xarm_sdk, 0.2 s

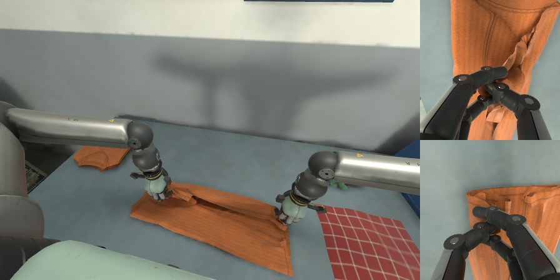R 394 -225 67, -3 0 -100, -100 3 3, 0, tips 0 2 141, 23 -14 140, 0 16 150, -23 -13 140. L 359 260 112, -3 -1 -100, 100 -1 -3, 0, tips 0 1 140, 23 14 139, 0 -13 151, -23 10 140. Base. Head 12 45. Camera 134 17 694, 69 15 -71, 21 -98 0
right.set_servo_cartesian([393.9, -224.9, 67.0, 178.1, 0.2, -91.6])
right.set_gripper_position(0)
right.move_thumb(0.0, 2.3, 141.1)
right.move_index(23.0, -14.0, 139.8)
right.move_middle(0.0, 15.7, 149.6)
right.move_ring(-23.0, -12.7, 139.8)
left.set_servo_cartesian([359.4, 260.2, 111.7, -178.5, 0.3, 89.3])
left.set_gripper_position(0)
left.move_thumb(0.0, 1.1, 140.3)
left.move_index(23.0, 13.8, 139.1)
left.move_middle(0.0, -12.6, 150.9)
left.move_ring(-23.0, 10.2, 140.4)
base.move(0.0, 0.0, 0.0)
head.move(12.0, 44.9)

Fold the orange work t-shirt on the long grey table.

right.set_servo_cartesian([403.3, -226.0, 70.4, 178.0, 0.2, -92.1])
right.move_thumb(0.0, 20.3, 128.3)
right.move_index(23.0, -14.1, 139.8)
right.move_middle(0.0, -9.5, 139.1)
right.move_ring(-23.0, -15.0, 138.4)
left.set_servo_cartesian([371.9, 258.9, 128.0, -178.0, 0.5, 88.3])
left.set_gripper_position(3)
left.move_thumb(0.0, -15.9, 128.8)
left.move_index(23.0, 14.0, 139.1)
left.move_middle(0.0, 15.0, 138.1)
left.move_ring(-23.0, 11.4, 139.7)
